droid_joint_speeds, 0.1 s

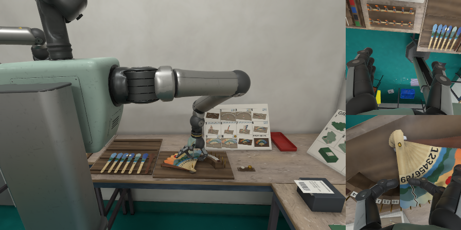R joints 83 70 -116 106 -56 -9 46, 415 -401 36, 1 5 -100, 24 97 5, 19, tips 0 -19 129, 23 102 129, 0 17 130, -23 102 129. L joints 161 55 -143 119 -84 35 -132, 418 358 416, -1 0 -100, 0 -100 0, 126, tips 0 76 145, 23 -74 147, 0 -74 147, -23 -74 147. Torso joints 823. Base. Camera -510 -392 632, 94 11 -33, 10 -99 -5

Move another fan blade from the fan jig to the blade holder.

[-0.04, -0.02, -0.01, -0.01, 0.04, -0.02, 0.00, 0.85, 0.000, 0.000, 0.000, 0.000, 0.000, 0.000, 0.000, 0.000, 0.000, 0.000, 0.000, 0.000, 0.00, 0.00, 0.00, 0.00, 0.00, 0.00, 0.00, 0.00, 0.000, 0.000, 0.000, 0.000, 0.000, 0.000, 0.000, 0.000, 0.000, 0.000, 0.000, 0.000, 0.000, 0.000, 0.000, 0.00]
